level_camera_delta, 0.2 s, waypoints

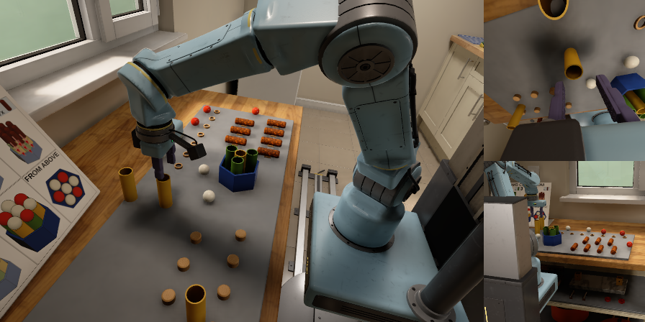R -139 371 457, 0 100 1, 24 -1 97, 44. Base. Camera 495, 5 59 81, 100 -8 0

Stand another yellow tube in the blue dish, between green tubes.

R496500497500500500500
